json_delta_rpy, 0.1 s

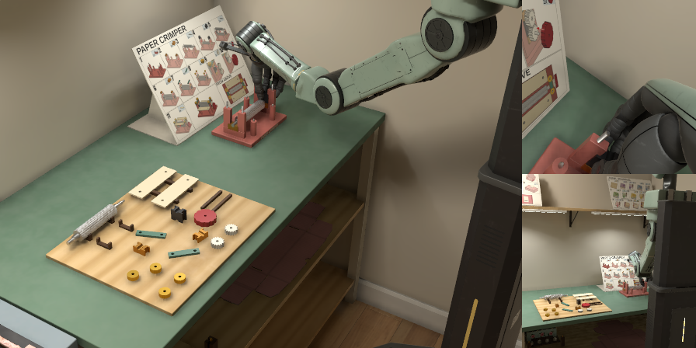R 757 -265 83, 4 -1 -100, 12 -99 1, 16, tips 19 38 149, 27 72 150, 6 73 150, -16 68 146. Base. Camera -439 1326 1099, 50 -67 -55, -79 -62 3

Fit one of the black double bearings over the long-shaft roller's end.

{"arm": {"grip": 0.15}}
